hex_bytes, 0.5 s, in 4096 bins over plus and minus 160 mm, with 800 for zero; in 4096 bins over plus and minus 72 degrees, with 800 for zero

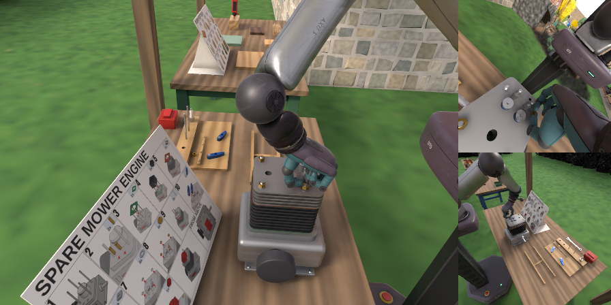R 163 411 450, 0 100 0, 99 0 12, 3, tips 17 34 106, 19 59 109, 6 43 66, -10 39 59, -22 40 53. Base. Camera 628, 1 59 81, 100 -3 0

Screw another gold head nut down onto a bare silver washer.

7FD80C7F680480444BF1C8008008007F380D7F38008008438017FF83280A7F281F800800800
